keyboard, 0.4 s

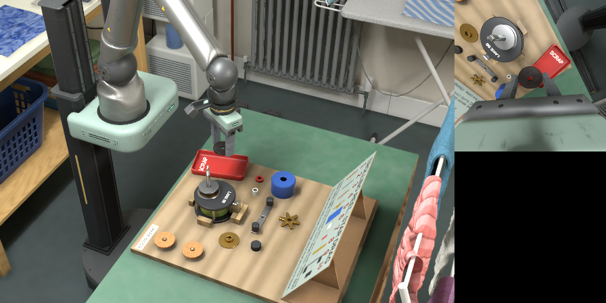R -19 1035 1230, 0 100 0, -56 0 83, 51. Camera 1190, -1 65 76, 100 1 0

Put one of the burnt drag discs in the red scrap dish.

> d19 f71 w48 x4
